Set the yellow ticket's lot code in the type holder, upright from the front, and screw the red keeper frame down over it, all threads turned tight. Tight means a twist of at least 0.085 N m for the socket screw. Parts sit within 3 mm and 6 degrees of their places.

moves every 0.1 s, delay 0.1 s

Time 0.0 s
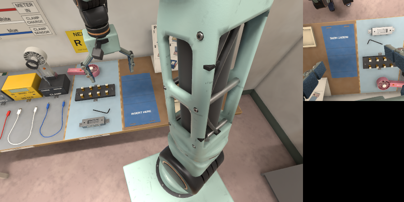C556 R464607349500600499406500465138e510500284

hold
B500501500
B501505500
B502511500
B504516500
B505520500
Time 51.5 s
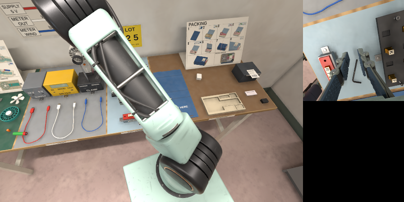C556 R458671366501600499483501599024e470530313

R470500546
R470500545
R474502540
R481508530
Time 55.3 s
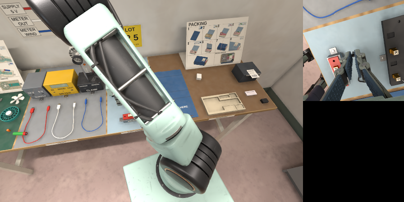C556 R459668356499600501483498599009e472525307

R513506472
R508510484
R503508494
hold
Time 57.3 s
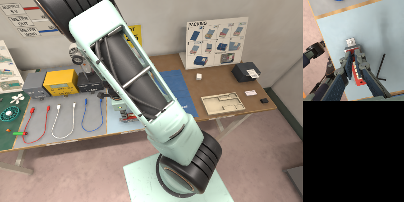C556 R465675343500600500483500598009e473524308

hold
hold
hold
R500500500499508500500
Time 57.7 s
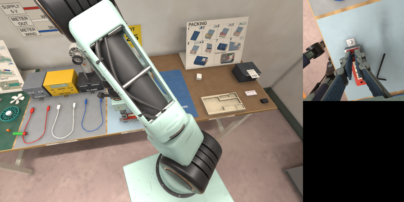C556 R465675343500600500483500598009e473524308

R500500500499516500500
R500500500500519500500
R500500500500518500510
R500500500500511500508
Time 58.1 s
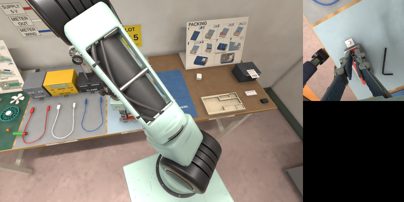C556 R465675343500600500505500600009e472525307

hold
hold
R500499500
R500494500
R501489502500500500507
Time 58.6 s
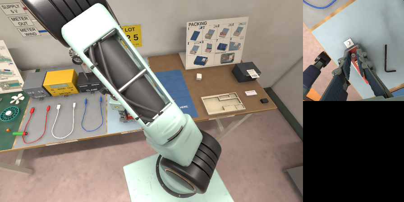C556 R465675343500600500512500599017e471525306

R507490512500498500500
R513494525500496500500
R518497537500495500500
R521499542500495500500
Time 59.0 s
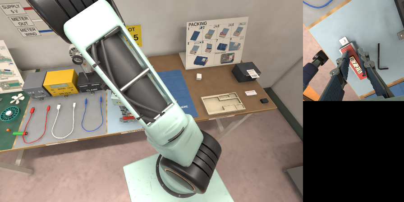C556 R468671349500600500508500600024e474524307

R522500545500494500500
R522500545500494500500
R522500545501494500500
R522500544501494500500
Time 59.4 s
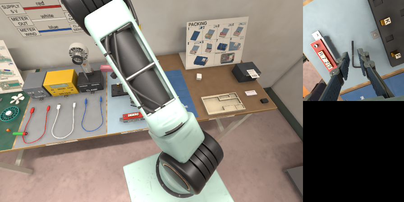C556 R477671368500600499500501600024e478528319

R522500545500494499500
R522500545500494499500
R522500545501493500500
R521501543501494501500
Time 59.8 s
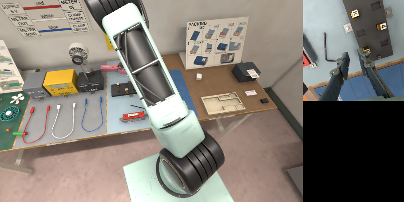C556 R486671387501600499491501600024e483535329

R516506532501496500500
R510512520501497500500
R504509509
hold
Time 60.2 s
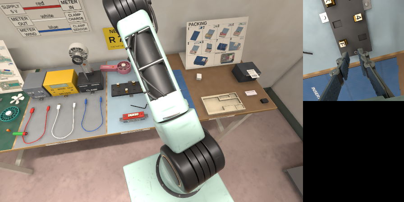C556 R494674401500600499483501599024e489543338

R500499500
hold
R500501500
R499506500
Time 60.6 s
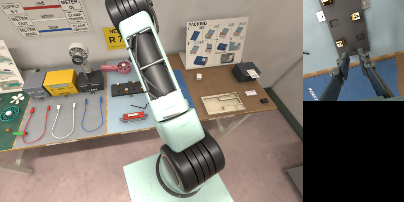C556 R494674402500600500483500599024e489543339

R499510501501500500500
R500511501
R500508500
R500505500
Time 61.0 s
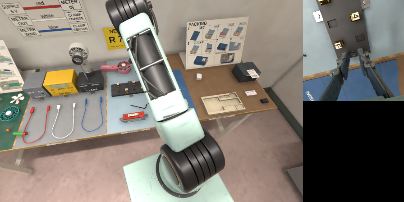C556 R494677402500600501483499599024e489545340

hold
hold
R499499500500500500476
hold
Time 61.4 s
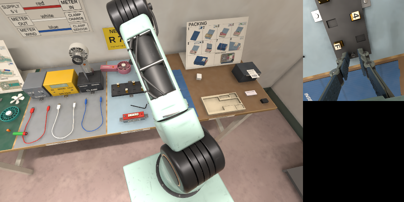C556 R494679402500600501483499599024e489546340

R500500500
hold
hold
hold
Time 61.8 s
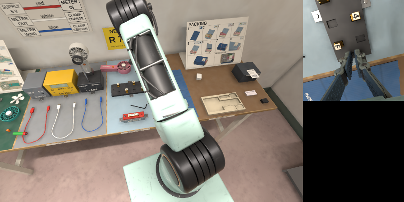C556 R494679402500600501483499599009e489546340

hold
hold
R500494500
R500487500
R500478499
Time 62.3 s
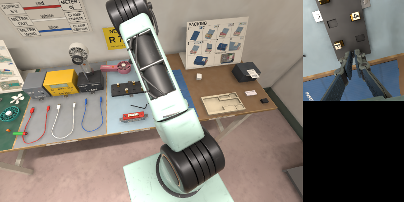C556 R494677402500600501483499599009e489545340

R500472495
R498478480
R496489463
R495497454
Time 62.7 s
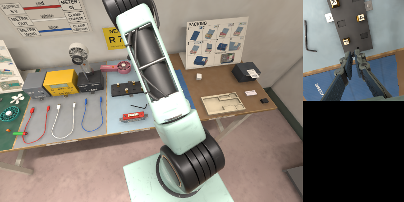C556 R493668396500600501483499599009e489537334

R495499452
R495501451
R495501452
R495501451
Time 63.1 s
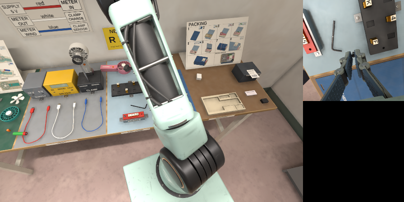C556 R491667378500600502483498599009e488527324

R495501452
R495501454
R495502456498500500500
R497507468
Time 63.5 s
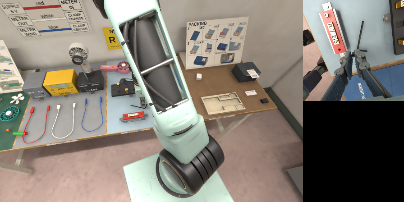C556 R489668354500600501483499599009e488519315

R499511482
R499508493
hold
hold
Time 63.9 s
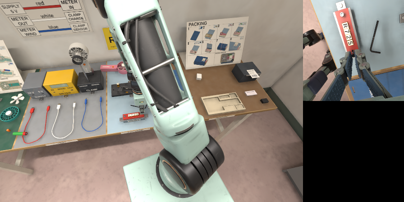C556 R488671347500600500483500599009e488519315

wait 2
R499502500
R499504499501500500500
R499505499
R500504500
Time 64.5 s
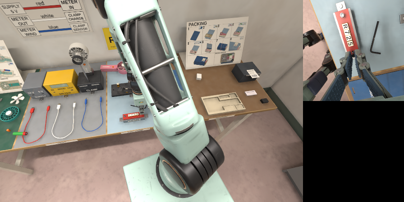C556 R488672347500600500483500599009e488520315

R500505501
R500505500
R500505500
R500505500
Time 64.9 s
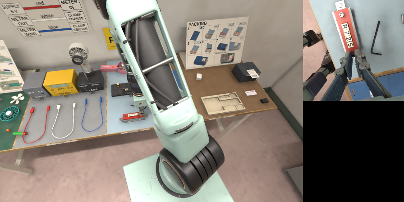C556 R488674347500600501483499599009e488521317

R500505500
R500505500
R500500500
hold
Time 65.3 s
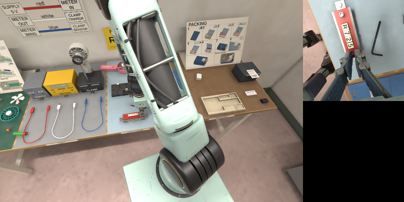C556 R488675347500600501483499599009e488522319

hold
hold
hold
hold
R500500500500508500500
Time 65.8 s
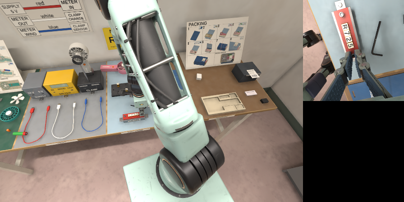C556 R488675347500600501483499599009e488522319

R500500500500516500500
R500500500500518500500
R500500500500517500500
R500500500500511500500
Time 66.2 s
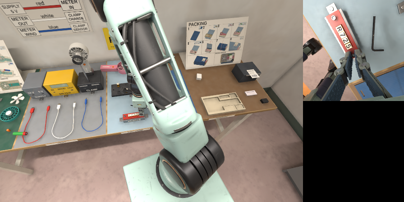C556 R488675347500600501502499600009e487522318

R500500500500503500510
R501501500500493500506
R502502500500483499500
R503502501500470499500
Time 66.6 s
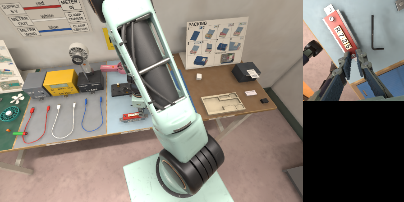C556 R488676347500600501504499600015e486522318

R502501502500460500500
R501500503500457500500
R500500503500457500500
R500500503500457499500
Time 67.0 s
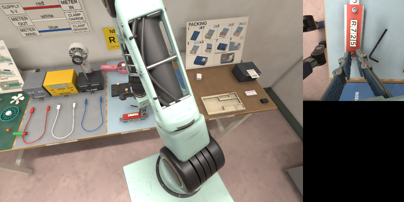C556 R489676348500600501447500585015e491522321

R500500503500459499500
R499500501500475500500
R500500500500496500485
R502500499500523500500
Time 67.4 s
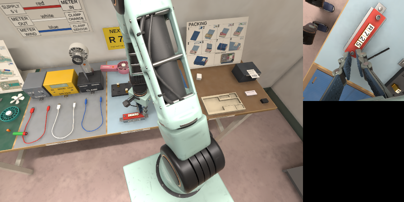C556 R489676349500600501414500552015e494522323

R503500498500546501500
R502500497500555501500
R502500497500557500500
R501500497500557500500
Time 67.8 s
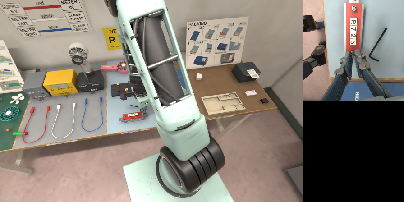C556 R490676347500600501465499594009e491522321

R500500496500556500500
R499500497500556500500
R499500497500553501500
R499500498500531501500
